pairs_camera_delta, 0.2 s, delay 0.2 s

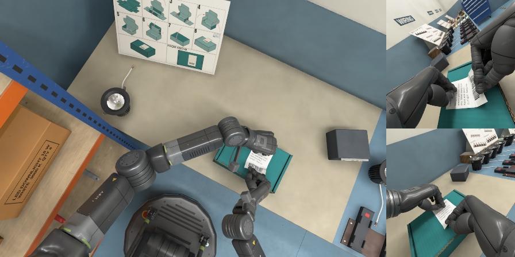R 204 143 888, -14 -62 77, 99 -8 12, 0, tips 7 46 121, 18 41 122, 7 44 74, -10 40 66, -22 39 60. L 253 83 919, 21 25 95, -96 -10 24, 0, tips 14 -47 120, 23 -50 126, 3 -48 123, -12 -51 121, -28 -53 109. Base. Camera 1762, 1 -22 -97

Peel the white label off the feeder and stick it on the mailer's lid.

R: position x=+5 y=-2 z=+0 rotation rx=-6.4 ry=+4.1 rz=-13.7 grip=+17 thumb thumb_x=+15 thumb_y=-23 thumb_z=+4 index index_x=-5 index_y=+35 index_z=+1 middle middle_x=+0 middle_y=+0 middle_z=+0 ring ring_x=+0 ring_y=+0 ring_z=-1 little little_x=+0 little_y=+0 little_z=-1 | L: position x=-2 y=+1 z=+7 rotation rx=-0.2 ry=-0.6 rz=+0.1 thumb thumb_x=-2 thumb_y=+4 thumb_z=+1 index index_x=+1 index_y=-2 index_z=+1 middle middle_x=-1 middle_y=-3 middle_z=+3 ring ring_x=+0 ring_y=-1 ring_z=+0 little little_x=+0 little_y=+0 little_z=+0 | base forward=+0 left=+0 turn_left=+0.0
